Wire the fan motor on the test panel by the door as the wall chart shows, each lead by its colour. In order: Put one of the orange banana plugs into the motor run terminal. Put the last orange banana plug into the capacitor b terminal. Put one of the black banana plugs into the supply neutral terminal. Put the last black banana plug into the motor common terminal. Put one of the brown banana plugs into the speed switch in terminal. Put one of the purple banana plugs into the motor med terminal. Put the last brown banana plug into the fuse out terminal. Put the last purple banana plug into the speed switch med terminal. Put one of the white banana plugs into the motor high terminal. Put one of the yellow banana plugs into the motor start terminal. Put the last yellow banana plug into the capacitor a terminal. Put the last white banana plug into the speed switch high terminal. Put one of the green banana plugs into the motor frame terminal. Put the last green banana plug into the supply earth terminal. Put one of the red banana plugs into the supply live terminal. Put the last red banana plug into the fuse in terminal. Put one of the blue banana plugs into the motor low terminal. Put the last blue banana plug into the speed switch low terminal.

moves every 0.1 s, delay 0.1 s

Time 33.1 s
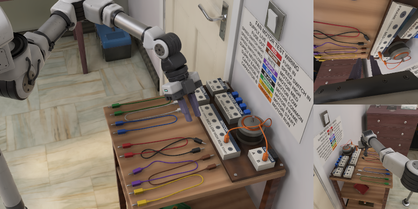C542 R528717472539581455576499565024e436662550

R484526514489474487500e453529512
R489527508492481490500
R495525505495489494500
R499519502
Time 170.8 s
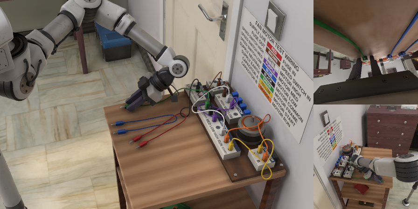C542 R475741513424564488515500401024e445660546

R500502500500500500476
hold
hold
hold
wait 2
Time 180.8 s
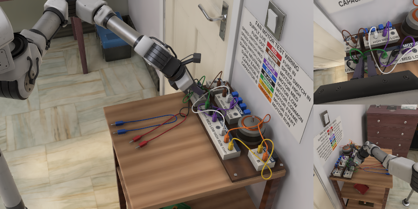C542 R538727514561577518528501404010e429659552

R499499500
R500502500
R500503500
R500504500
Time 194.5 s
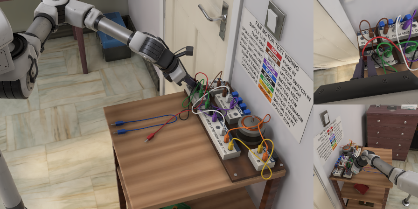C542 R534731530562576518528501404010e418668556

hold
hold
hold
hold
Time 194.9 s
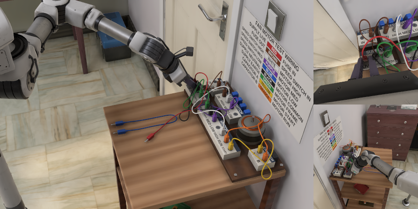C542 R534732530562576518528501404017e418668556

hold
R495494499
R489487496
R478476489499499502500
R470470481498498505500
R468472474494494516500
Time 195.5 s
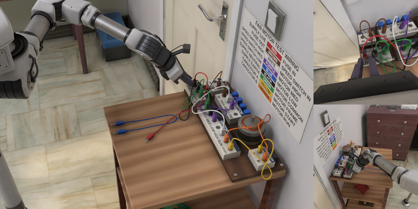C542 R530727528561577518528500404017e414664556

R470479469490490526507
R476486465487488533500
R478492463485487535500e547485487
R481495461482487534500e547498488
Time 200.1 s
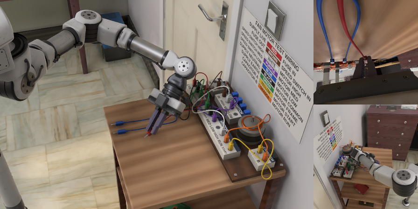C542 R495734476451566443576500435010e443680547

R525463538517509485500
R530476547520510482500
R532483550520511480500
R532487551520511478500e493469498
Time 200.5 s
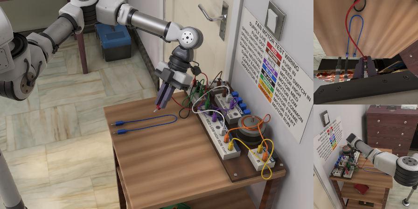C542 R504718490461584463569500427010e444662546

R531488550519511477500e488472500
R530489550519511476500
R529489550517511476500
R529490551516511475500
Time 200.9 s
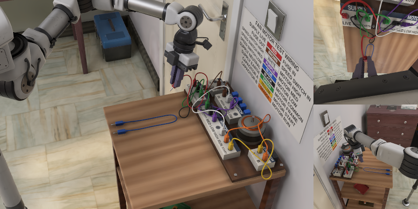C542 R519712512490599494555501417010e439650547

R530491550515511474500
R534494546515511474500
R539498541513511473500
R544504533512511473500
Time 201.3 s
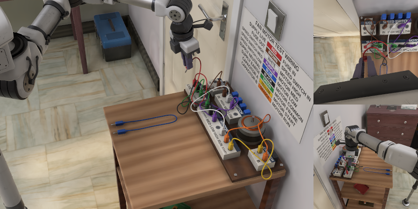C542 R532709531525596512542501409010e430650550

R546512527511510473500
R542526518508508478500
R533538510505506483500
R521536496503504490500
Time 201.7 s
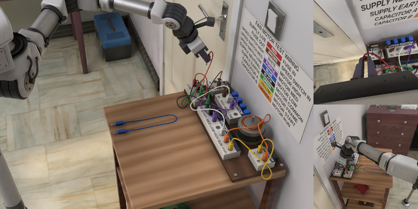C542 R547713540554582518531501405010e428658552

R510524486
R504512483
R502506488
R501503494
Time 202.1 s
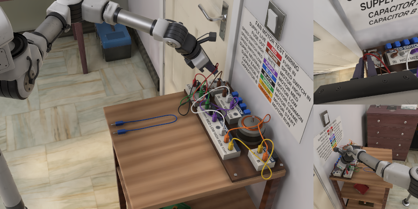C542 R553723537562576518527501404010e431666553

hold
hold
hold
hold
R498502502
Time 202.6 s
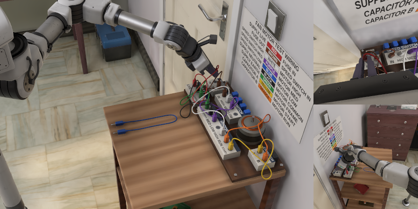C542 R553724535562577518528501404010e432666552

R496504504
R496507504
R498508502
R501505499
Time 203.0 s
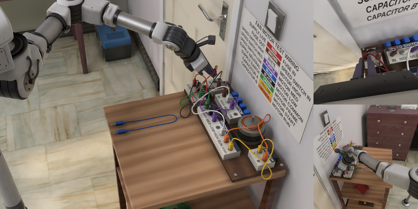C542 R552726536562577518528500404010e431667553

R503501497
R504499496
R503499497
R502500498
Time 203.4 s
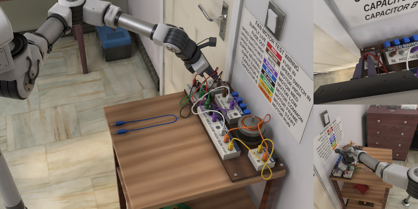C542 R553727535562577518528501404010e432667552

hold
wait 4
R500501501
R500502501
R500503500
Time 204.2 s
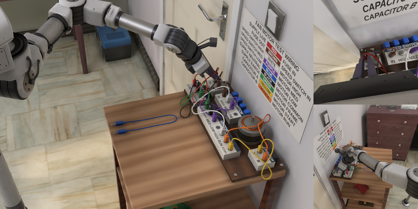C542 R553727535562577518528501404010e432667552

R500503500
R501504500
R500506500
R500507500
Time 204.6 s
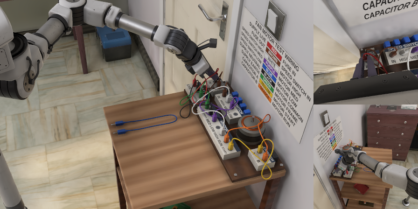C542 R553728535562577518528501404010e432668552

R500506500
hold
hold
hold
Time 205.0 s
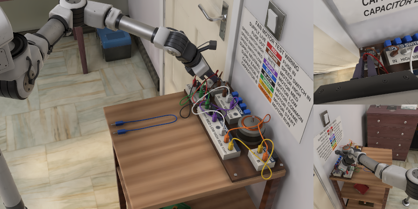C542 R553730535562576518528501404010e433669552

R500505500
R500509500
R500512500
R500513500499500502500
R500512500
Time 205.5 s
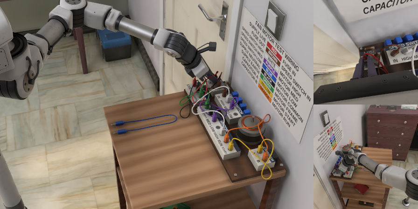C542 R553731535562576518528501404010e433670552

hold
hold
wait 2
R500507500
R500503500500500502510
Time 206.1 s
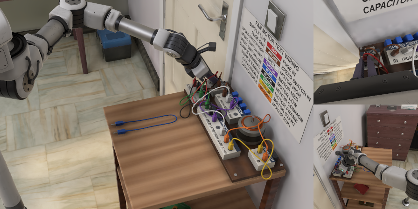C542 R553731535562576518528500404010e433670552

R500502500500500501507
hold
hold
hold
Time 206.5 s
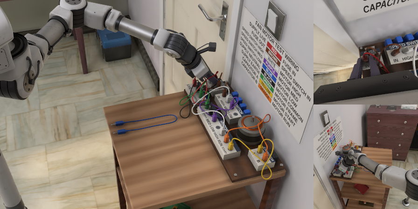C542 R553731535562576518528500404017e432670552

hold
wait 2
R495494499
R488487496500500501500e490495503
R477473492e480484505
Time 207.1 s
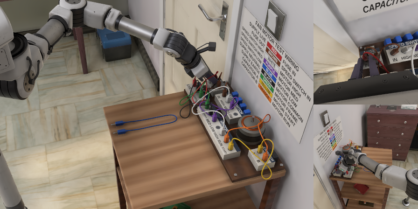C542 R551729535561577518528501404017e431669553

R466465487499500504500e475475505
R458464481496501512500
R454470474493501521507
R453481468492502528500
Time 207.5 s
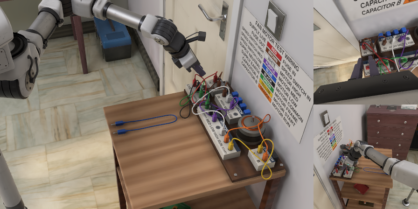C542 R538717530553583515527500404017e424660554

R453489463491503532500
R454496461490503534500
R456499461490502534500
R456502461491502534500
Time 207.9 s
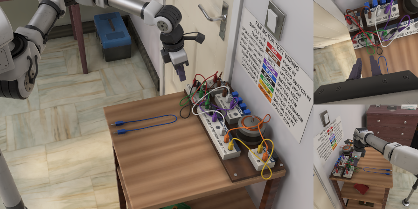C542 R519713516515599504524501403024e428649551

R457503461491503534500
R457503461491503534500
R458503461492502534500
R458506461492502535500
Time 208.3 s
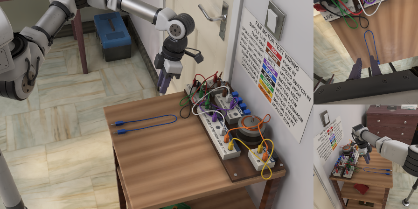C542 R502714501470595494521500402024e439649546

R460510463492502534500e533507484
R465522467493502531500e531509484
R472532474495502525500e530510483
R483535484496501516500e522516489
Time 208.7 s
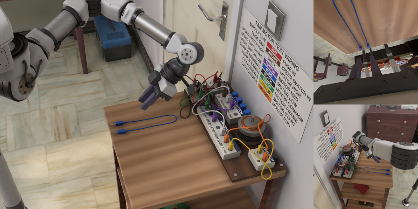C542 R486722487429570488518500402024e454654539

R493529493498500508500
R498519498
R499512500
R500505501
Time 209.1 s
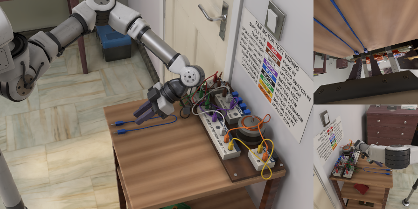C542 R483730485424564487518500402024e457658537

R501502500
hold
hold
hold
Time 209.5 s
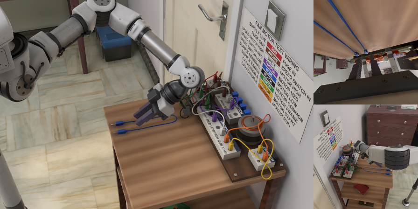C542 R484731485425564487518500402024e458659537

R495501499500499500500
R489503498500497500500
R480506495500493500500
R474510493500490500500
R474515493500488500500e477502515
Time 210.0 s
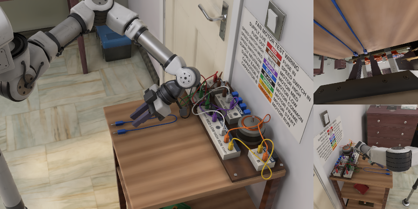C542 R480732484425564483522500402024e454659540

R479518494500490500500
R488517497500494500500
R495514498
R499510500500499500500
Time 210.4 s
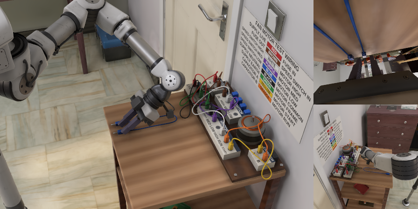C542 R471739482428564474534500406024e448661544

R500506500
R500503501
hold
hold
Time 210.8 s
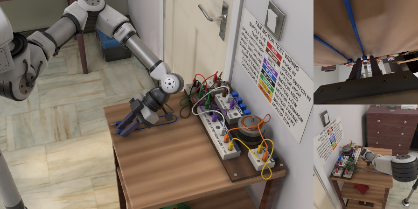C542 R471741482428564473535500406024e448663545

R500502500500500500476
hold
hold
hold
hold
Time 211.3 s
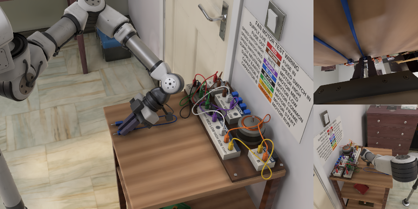C542 R471741482428564473535500406011e448663545

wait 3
R500493501
R500482500501500499500
R502463500502501496500e490471501
R506451499503501493500e489460498
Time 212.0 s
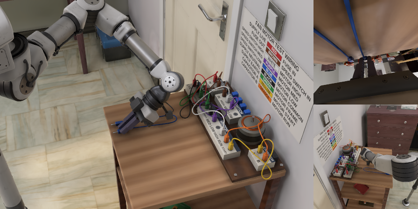C542 R471737482429565473535501406010e446658545

R517448499505501486500e488455495
R530454498507501480500e490466495
R543467497509501475500e497481495
R550480496510501474500e504494496
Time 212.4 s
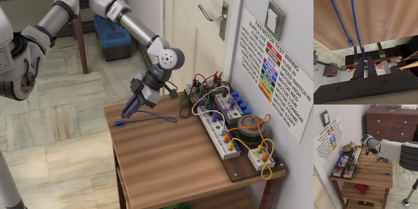C542 R477719481441578479534500406010e442646544

R554489496511501473500e509499495
R555492496511502472500e510496493
R554493496510502471500e509500495
R554494496510502471500e509500495
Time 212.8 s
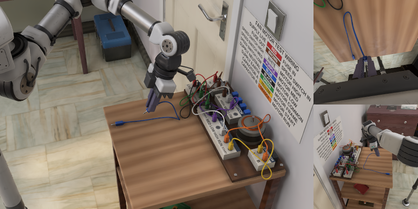C542 R498713479473596492532501405010e445644541

R553495496510501471500e509497494
R553495496510501471500e510500494
R552495496509502471500e511508496
R552497496509502471500e513508494
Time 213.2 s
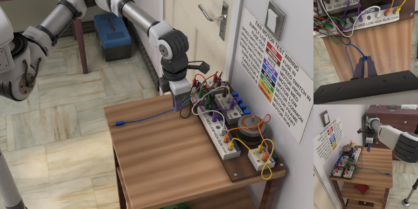C542 R519711477512599505531501405010e449643539

R552499498509501471500e513503492
R551503500509501472500e514503491
R544516504507502478500e513512495
R534529506505502485500e513522498
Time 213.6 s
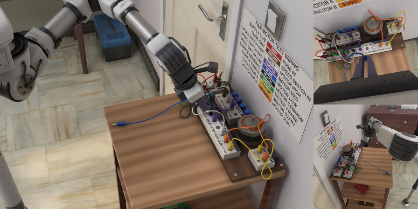C542 R540710476549586515529500404010e454645536

R520533506503501492500e510523500
R508528503501500497500e507518500
R501520501e504509499
R499513501e502506500
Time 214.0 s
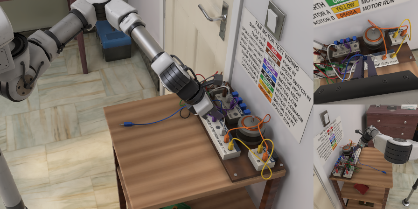C542 R549720477561577518527500404010e458653535

hold
hold
R500501500
hold
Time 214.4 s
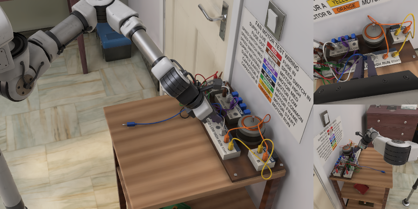C542 R549723478561578518528500404010e459655535

hold
hold
hold
hold
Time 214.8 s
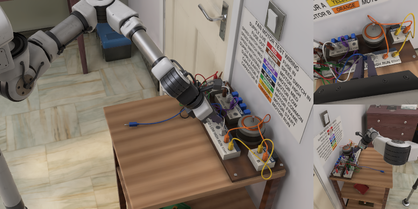C542 R549724478561578518528500404010e459655535

hold
hold
hold
hold
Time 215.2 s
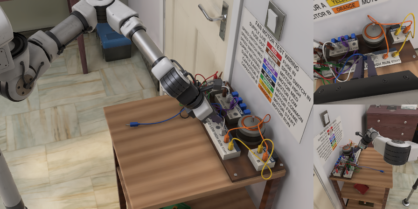C542 R549724478561578518528500404010e459655535

R500504500
R500507501
R500509501
R501507501
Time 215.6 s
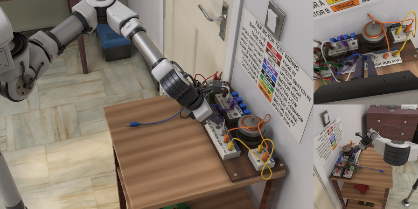C542 R549725478561578518528500404010e459655535

R501506500
R500505500
R500506500
R500507500
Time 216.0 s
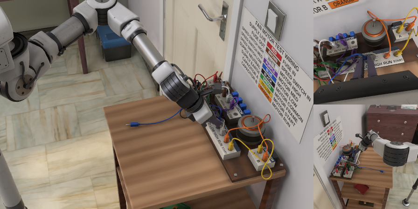C542 R549728478561577518528501404010e460657535

R500506500
hold
hold
hold
R500505500
